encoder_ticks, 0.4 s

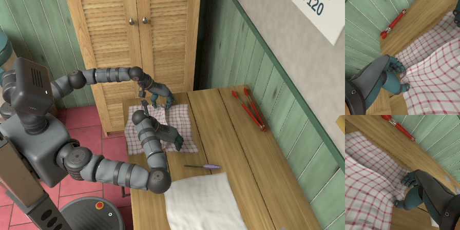R joints 91 71 -84 129 58 -103 99, 402 -294 876, -1 0 -100, 69 -72 -1, 55, tips 15 12 125, 21 82 126, 4 82 125, -12 82 121, -28 86 109. L joints 91 -4 -84 50 81 -58 9, 558 -136 876, 0 0 -100, -69 73 0, 44, tips 15 -17 124, 21 -76 126, 4 -77 126, -13 -77 122, -28 -80 110. Torso joints 607. Camera -163 -738 1879, 53 39 -75, 60 -80 0
3081,2855,1089,3520,2706,877,3175,55,15,12,125,21,82,126,4,82,125,-12,82,121,-28,86,109,3079,2000,1095,2615,2971,1383,2147,44,15,-17,124,21,-76,126,4,-77,126,-13,-77,122,-28,-80,110,607

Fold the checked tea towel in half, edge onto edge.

3132,2866,1051,3531,2737,890,3168,86,15,-4,125,21,97,126,4,97,125,-12,98,121,-28,98,106,3110,2012,1047,2656,2995,1384,2206,89,15,5,125,21,-99,126,4,-99,126,-13,-99,122,-28,-99,105,602
